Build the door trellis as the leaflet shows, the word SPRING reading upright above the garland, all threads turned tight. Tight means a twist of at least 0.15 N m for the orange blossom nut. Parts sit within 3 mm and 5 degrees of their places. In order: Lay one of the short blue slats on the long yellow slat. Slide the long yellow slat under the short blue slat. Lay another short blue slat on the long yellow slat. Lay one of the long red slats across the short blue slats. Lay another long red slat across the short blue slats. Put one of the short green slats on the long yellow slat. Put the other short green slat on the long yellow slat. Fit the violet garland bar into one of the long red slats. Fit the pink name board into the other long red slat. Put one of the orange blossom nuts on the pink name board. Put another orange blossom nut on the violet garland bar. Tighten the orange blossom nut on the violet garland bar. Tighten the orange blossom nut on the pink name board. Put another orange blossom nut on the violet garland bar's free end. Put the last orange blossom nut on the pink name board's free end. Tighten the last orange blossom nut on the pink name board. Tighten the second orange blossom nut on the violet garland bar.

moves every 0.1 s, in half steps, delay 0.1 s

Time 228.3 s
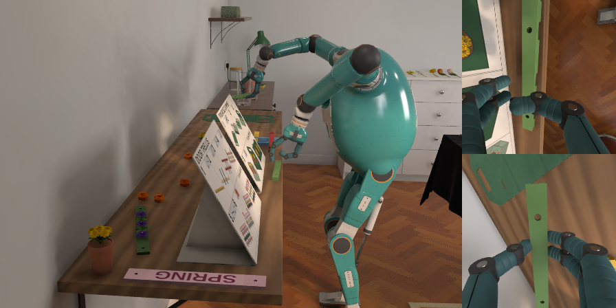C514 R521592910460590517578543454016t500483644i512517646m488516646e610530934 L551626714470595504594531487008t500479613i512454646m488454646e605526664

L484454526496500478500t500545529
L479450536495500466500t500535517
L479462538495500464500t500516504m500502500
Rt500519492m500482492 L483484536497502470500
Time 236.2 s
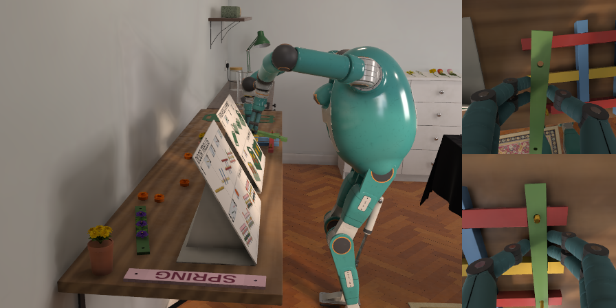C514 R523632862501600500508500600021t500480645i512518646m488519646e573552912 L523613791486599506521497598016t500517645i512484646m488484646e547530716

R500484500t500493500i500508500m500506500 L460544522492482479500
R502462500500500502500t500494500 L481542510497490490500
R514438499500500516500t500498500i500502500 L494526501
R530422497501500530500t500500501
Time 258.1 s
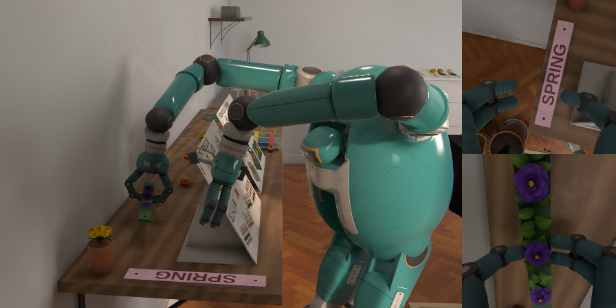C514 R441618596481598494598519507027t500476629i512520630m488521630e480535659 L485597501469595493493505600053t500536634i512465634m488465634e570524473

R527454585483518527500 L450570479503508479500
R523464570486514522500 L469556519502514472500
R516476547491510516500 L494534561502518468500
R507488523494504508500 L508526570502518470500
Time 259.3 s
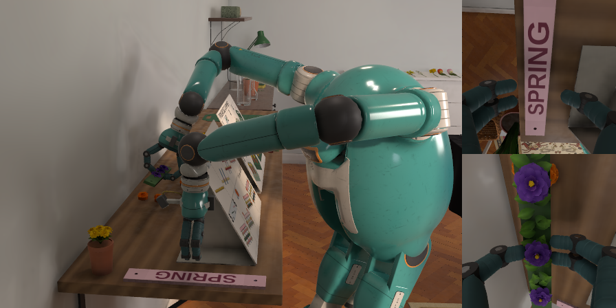C514 R446608615459590486591540490027t500476629i512520630m488521630e491526688 L480619512500600500511500599053t500536634i512465634m488465634e547539489

L501516498
L502534496
L500554496
L498564495500498500500
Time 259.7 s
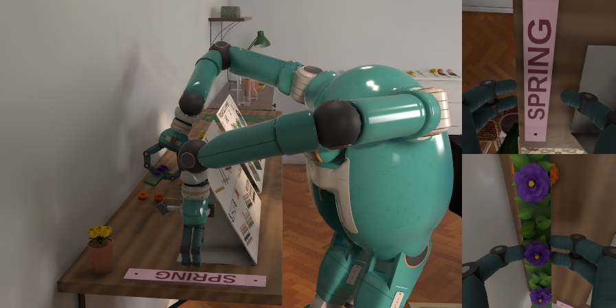C514 R446608615459590486591540490027t500476629i512520630m488521630e491526688 L480624512500600500511500599053t500536634i512465634m488465634e547541489

L501558498
L500542500
L500522500
hold
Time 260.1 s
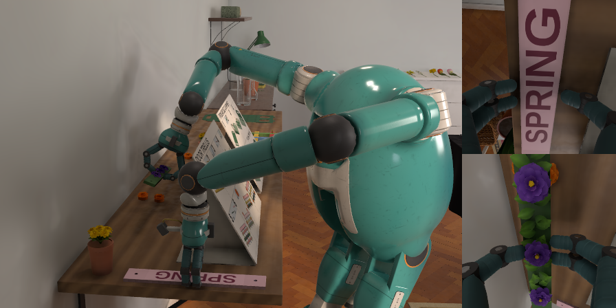C514 R446608615459590486591540490027t500476629i512520630m488521630e491526688 L480635512500600500510500600053t500536633i512465634m488465634e546549490

hold
hold
L501504498t500493496i500508496m500507496
L501508498t500499500i500501500m500501500
L500508500t500496499i500502500m500503500
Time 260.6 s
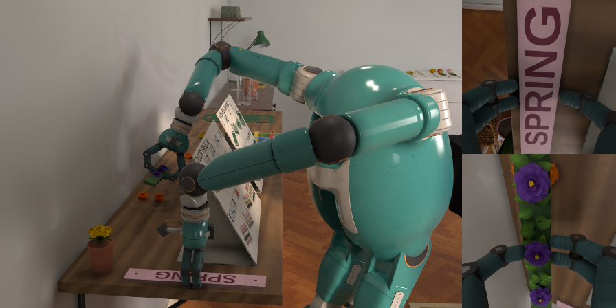C514 R446608615459590486591540490027t500476629i512520630m488521630e491526688 L480636511500600500510500600047t500533631i512469633m488468632e546549490

L500506500t500496499i500503500m500503500
Lt500495498m500504499
Lt500495498i500504499
Li500504499m500504499
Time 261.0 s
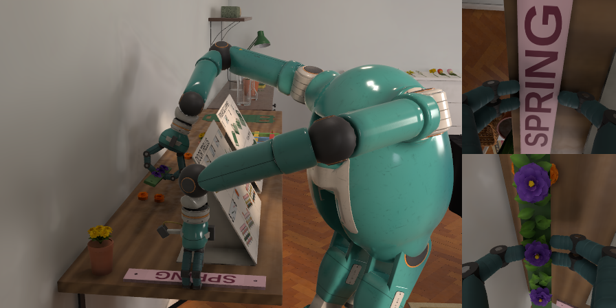C514 R446608615459590486591540490027t500476629i512520630m488521630e491526688 L480636511500600500510500600044t500531631i512470632m488470632e546549491

Lt500495498i500503499
Lt500491496i500508497m500508497
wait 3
R503480499 L499490502
R508458497502496501500 L499478502
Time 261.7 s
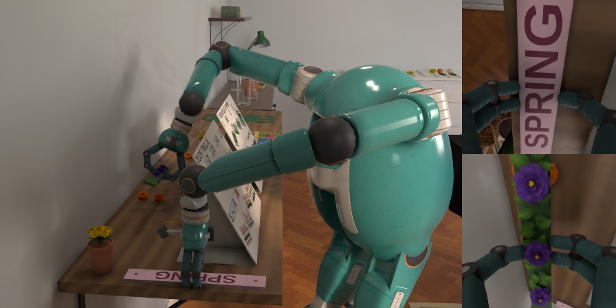C514 R446608615459590486591540490027t500476629i512520630m488521630e491526688 L480637511500600500510500600043t500530630i512471631m488471631e546550491

R511430494502494501500 L498456499
R515410491502494501500 L499440497498502504500
R518400490502492501500e520460509 L493416492497506512500
R518398490504490500500e518460504 L487400485495508520500
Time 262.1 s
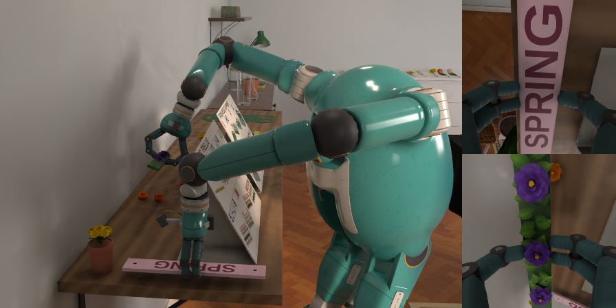C514 R449594614459590486591541494027t500476629i512520630m488521630e494522690 L479628511499600499510501599043t500531630i512471631m488471631e547544489

R518394490504490500500e517464506 L485390480493510525500
R518392490502492501500e514466502 L481388478491512529500
R520396489503492499500e511470496 L483394479492512527500
R521394488504490500500 L480390480491512529500
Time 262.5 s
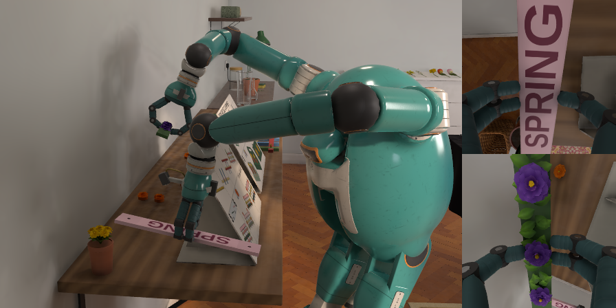C514 R453571612460590485591541501027t500476629i512520630m488521630e498513691 L476605507480598495517509598043t500531630i512471631m488471631e555531483

R530400483504484502500 L480392480489512528500
R543418478505480502500 L483398479488512525500
R558456469507472503500 L484388482488514527500
R566500466508468501500e501484487 L492390488485518524500e536454492
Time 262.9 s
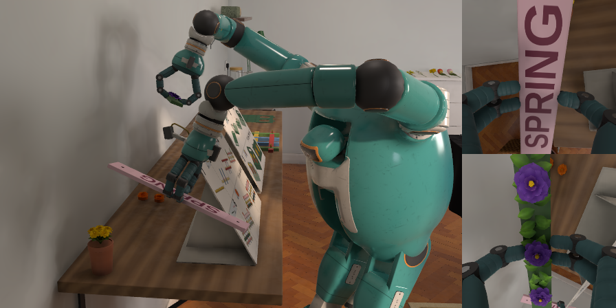C514 R460549608461590483590542513027t500476629i512520630m488521630e500507689 L471581502459591490523520595043t500531630i512471631m488471631e563521479

R552524473506474501500 L508398506477530516500
R532528484504484502500 L526406525473542507500
R514516493 L545430542471550496500
R505506498500498500500 L557460552470554484500
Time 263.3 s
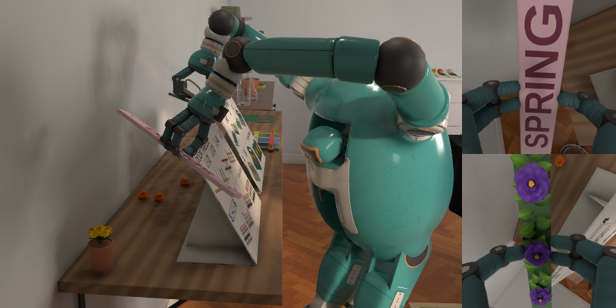C514 R471552602463591480585542532027t500476629i512520630m488521630e500506687 L472558503446583488540538583043t500531630i512471631m488471631e571511478

L562484557472552479500
L559498558477548478500
L547504546484538482500
L534504531490526484500
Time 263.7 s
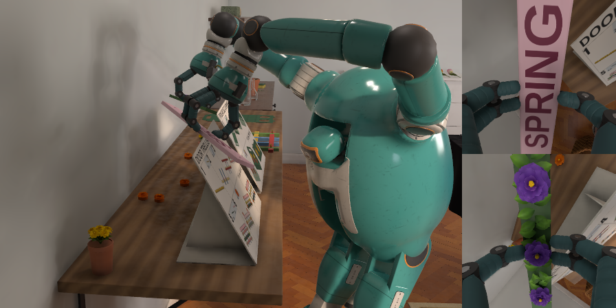C514 R472553602463591480584542533027t500476629i512520630m488521630e500506687 L485553515453588490573545552043t500531630i512471631m488471631e574507479

Ri500496499m500494497 L517502516495512491500
hold
hold
hold
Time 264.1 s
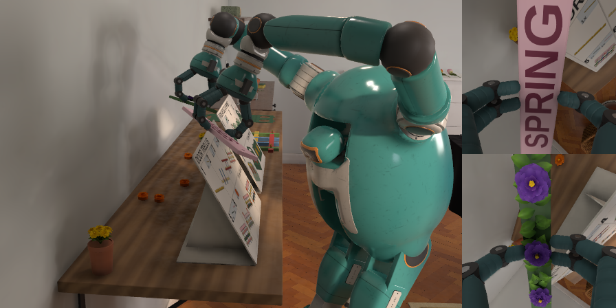C514 R472553602463591480585542533027t500476629i512521631m488520630e500506687 L490553520458590491581542540043t500531630i512471631m488471631e574506480

B499498499
B498494494
B496489488
B494484483
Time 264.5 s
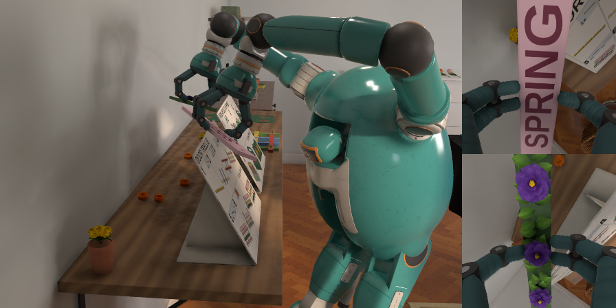C514 R472552603463591480585542532027t500476629i512521631m488520630e500506689 L489553521458590492582542540043t500531630i512471631m488471631e573506481

L500500504 B492479478
B490474473
B488470469
B487468465
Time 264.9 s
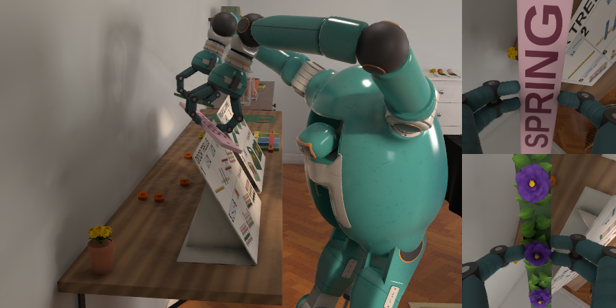C514 R472552621461591482587542527027t500476629i512521631m488520630e506506704 L484554538457590495584542535043t500531630i512471631m488471631e565506492

B486466464
B486465463
B486465463
B487466463
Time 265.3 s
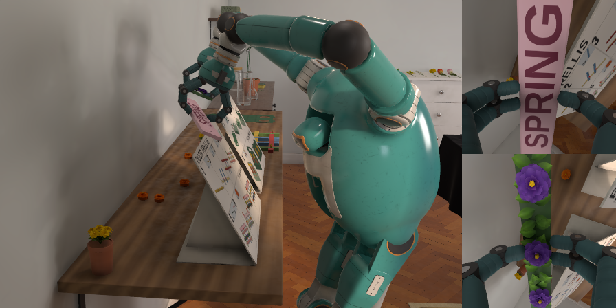C514 R474553650460591487589542517027t500476629i512521631m488520630e517506729 L477553566457590499587542525043t500531630i512471631m488471631e553506512

B487468466
B488471469
B490475473
Rt500506497i500495498m500495498 B492479477
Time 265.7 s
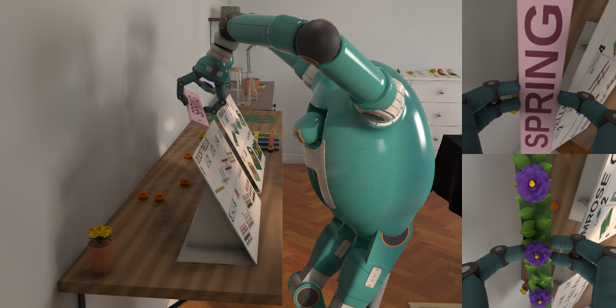C514 R480553678458591491590542507027t500476629i512521631m488520630e531506752 L474553595457590504589542516043t500531630i512471631m488471631e543506532

B494483482
B496489488
B498495494
B499497497
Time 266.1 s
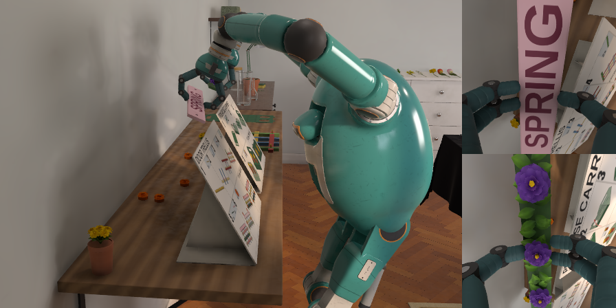C514 R484553693458590493591542502027t500476629i512520631m488520630e539506764 L474553610457590506590542511043t500531630i512471631m488471631e539506543

B500495495
B500489489
B500483483
B500478478
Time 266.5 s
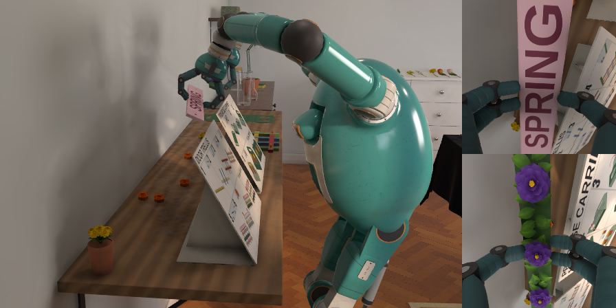C514 R485552696458591495591542501027t500476629i512520631m488520630e542506767 L473554613458590507590542509043t500531630i512471631m488471631e537506547

B500474474
B499470471
B499467468
B499465466
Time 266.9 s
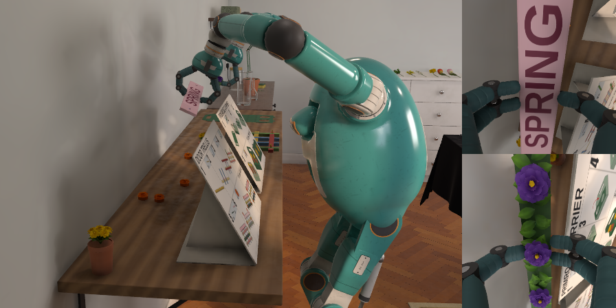C514 R488552717458591498590542494027t500476629i512520631m488520630e550506782 L470554635458590511591542502043t500531630i512471631m488471631e528506563

B499465465
B499465464
B499465464
B499466466
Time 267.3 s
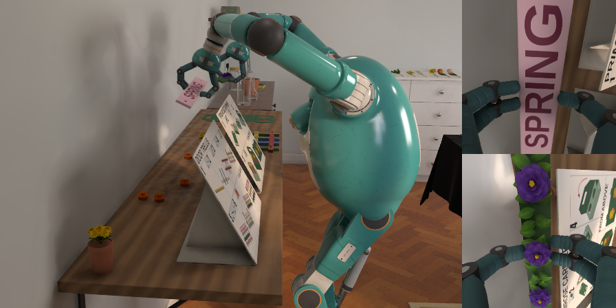C514 R496553744458591502589542484027t500476629i512520631m488520630e564506802 L468554665460590515591542492043t500531630i512471631m488471631e519506586

B499469469
B499472472
B499476476
B500481480
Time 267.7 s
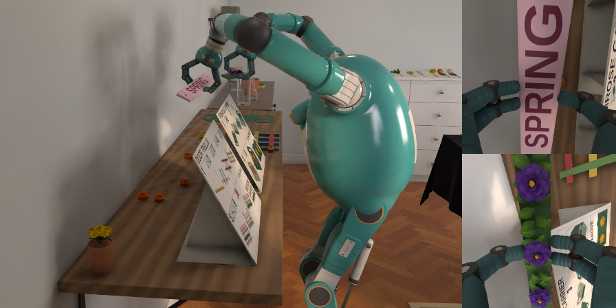C514 R505553768458591506587542475027t500476629i512520631m488520630e579506819 L470553692461590519589542483043t500531630i512471631m488471631e513506609

B500486485
B500491491
B500496496
B501497496
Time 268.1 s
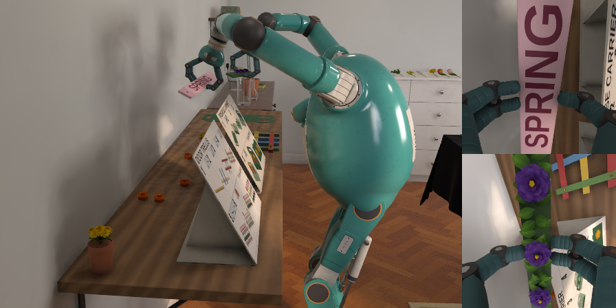C514 R510553779458591508586542471027t500476629i512520631m488520630e587506826 L472553704462590520588542479043t500531630i512471631m488471631e510506619

B503493492
B505487486
B507481480
R500502506 B508475474
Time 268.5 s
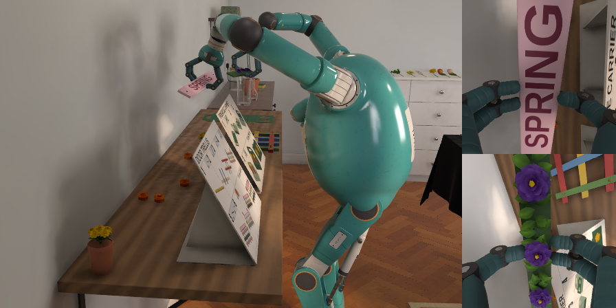C514 R512552783459590510585542469027t500476629i512520631m488520630e589506830 L472553709463590522588542477043t500531630i512471631m488471631e508506625

B509471469
B510469466
B511466464
Rm500496499 B512465463
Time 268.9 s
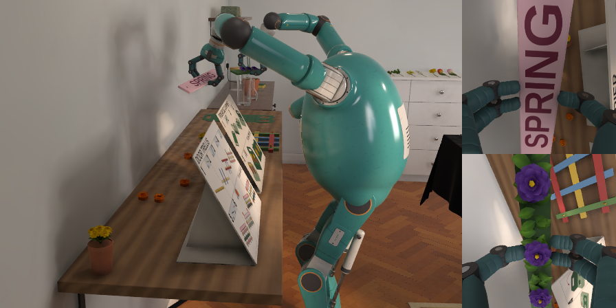C514 R520553804460590513582542461027t500476629i512520631m488520630e601506843 L473553735465590525585542469043t500531630i512471631m488471631e502506646

B512464461
B512465461
B511466463
B510469467
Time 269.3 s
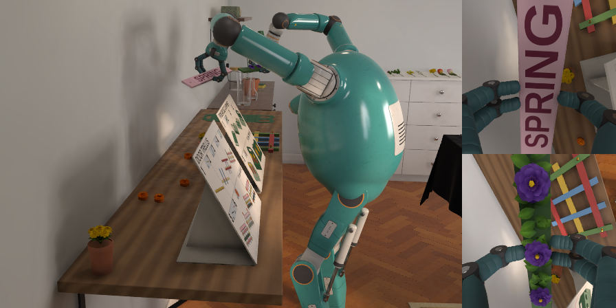C514 R532553830461591518577542452027t500476629i512520631m488521630e617506859 L477554766468590529581542459043t500531630i512471631m488471631e495506675

B509472470
B508476474
B507481479
B505486485
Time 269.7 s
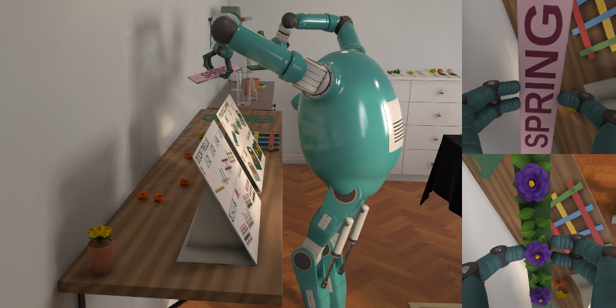C514 R544553850463591521572542445027t500476629i512520631m488521630e632506870 L484553791471590531577542452043t500531630i512471631m488471631e493506698

B503492491
hold
hold
hold
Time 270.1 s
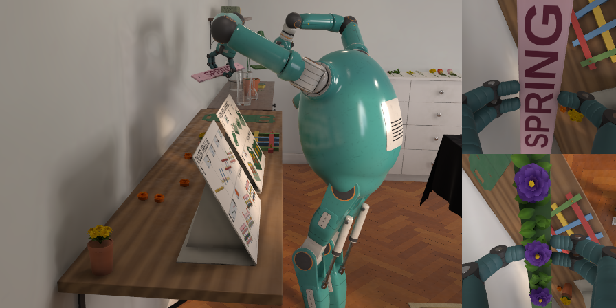C514 R549553856464591522570542443027t500476629i512520631m488521630e637506873 L487553799472590532576542450043t500531630i512471631m488471631e493506706

hold
hold
hold
hold
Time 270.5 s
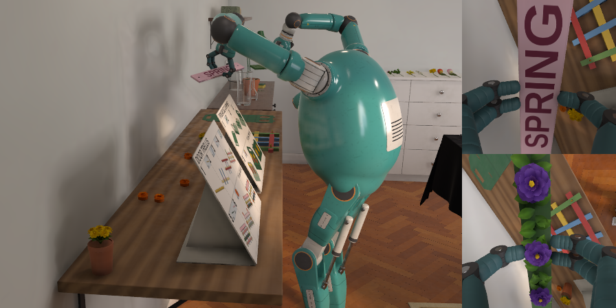C514 R548553855464591522570542443027t500476629i512520631m488521630e637506873 L486553799472590532576542450043t500531630i512471631m488471631e493506706

R499520498503492498500 L506518508499496496500
R500542500506484495500 L514538519497492492500
R501570502510474493500 L522562531493488487500
R501590502513466493500 L528578539492482486500
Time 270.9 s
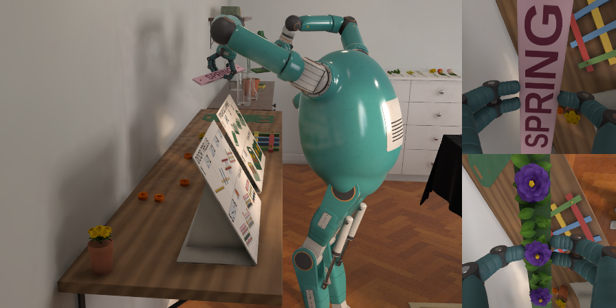C514 R548557855464591522574542448027t500476629i512520631m488521630e636507874 L488558800474591531578539452043t500531630i512471631m488471631e492507709

R501602502516462491500 L533592543491480484500
R502606499516458488500e485530513 L536594546492480481500e501532576
R500606497515458489500e481528511 L534592544490478483500
R499608498516458491500e478534514 L536594546490478483500
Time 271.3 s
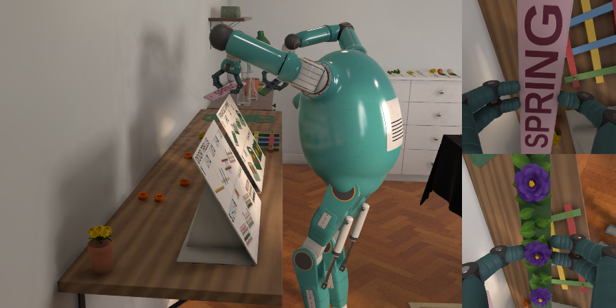C514 R549578855464591522588541476027t500476629i512520631m488521630e634514877 L495577809481596521589526461043t500531630i512471631m488471631e492514724

R500604500516462491500e473540514 L536596546488478484500
R502594499513464491500e474538512 L534594547489478485500
R502568499510472493500 L533592545491478487500
R502548499506482495500 L533596543488478487500
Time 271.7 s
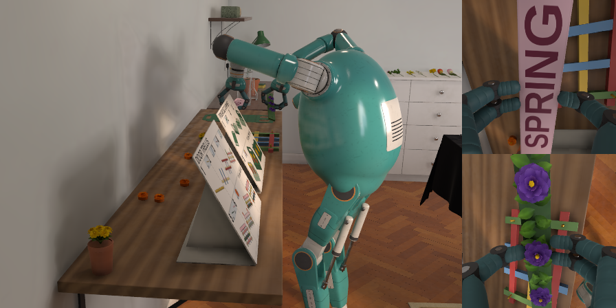C514 R548601855464591522593535508027t500476629i512520631m488521630e628522880 L503598819491599510596512476043t500530630i512471631m488471631e494524742

R500522500504492499500 L530592538489482488500
R501508502 L525590531491486491500
R500500500500500500500 L514570519496492495500
L506548508
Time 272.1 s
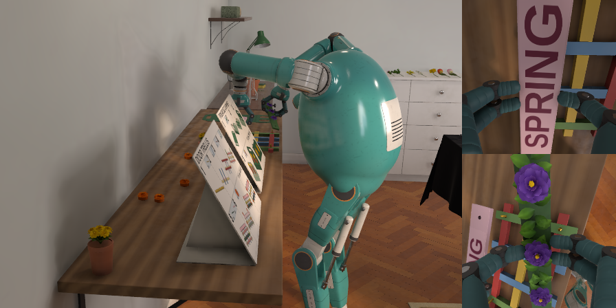C514 R548608855464591522593533517027t500476629i512520631m488521630e626525880 L510619827499600501599501489043t500530630i512471631m488471631e500539756

R500498500 L500524500
hold
hold
L500498500500498500500
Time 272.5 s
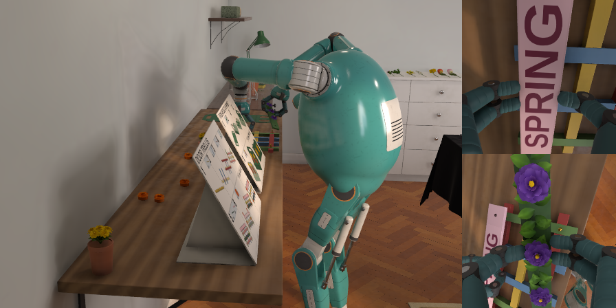C514 R548608855464591522593533517027t500476629i512520631m488521630e626525880 L510625828500600500600500490043t500530630i512471631m488471631e501544758

hold
hold
L500500500
L498504501500502500500
L496508501
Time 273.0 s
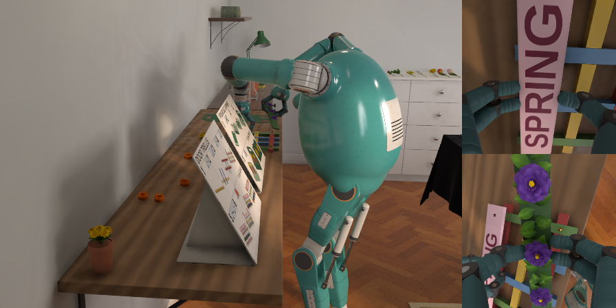C514 R548608855464591522593533517027t500476629i512520631m488521630e626525880 L510625828500600500600500491043t500531630i512471631m488471631e501544758

L496510498
L499510498
L500510500
L500510500
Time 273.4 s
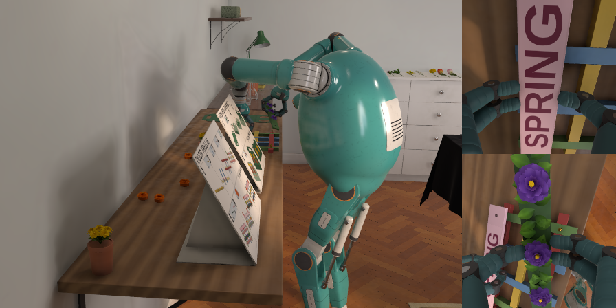C514 R548608855464591522593533517027t500476629i512520631m488521630e626525880 L510627828500600500600500490043t500530630i512471631m488471631e501545758

L500510500
L500510500
L500510500
L500510500
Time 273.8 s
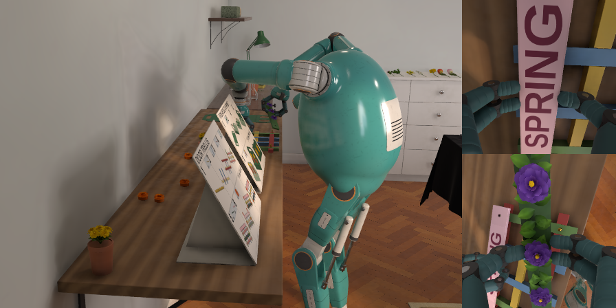C514 R548608855464591522593533517027t500476629i512520631m488521630e626525880 L510629828500600500600500490043t500530630i512471631m488471631e502546758

L500510500
L500510500
L500510500
L500510500
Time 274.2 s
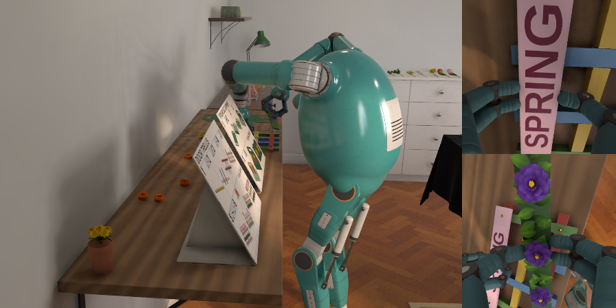C514 R548608855464591522593533517027t500476629i512520631m488521630e626525880 L510632828500600500600500490043t500530630i512471631m488471631e502548758

L500508500
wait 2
Lt500494498i500504499m500504499
Lt500499500i500501500m500501500
Lt500501500i500499500m500499500
Lt500502500i500498500m500498500
Lt500503502i500497502m500497502
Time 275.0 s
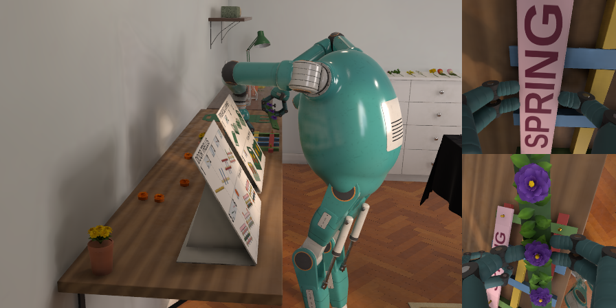C514 R549608855464591522593533517027t500476629i512520631m488521630e626525880 L510633828500600500600500490045t500532630i512469631m488469631e502549759

Lt500504504i500495505m500495505
Li500496504
hold
hold
hold
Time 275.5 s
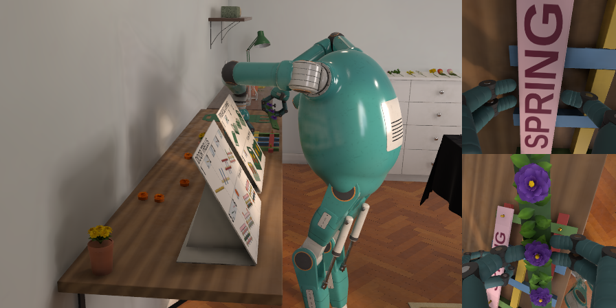C514 R548608855464591522593533517027t500476629i512520631m488521630e626525880 L510633828500600500600500490055t500536634i512464635m488464636e502549759

hold
hold
R499502496499502498500
R499506481495504494500
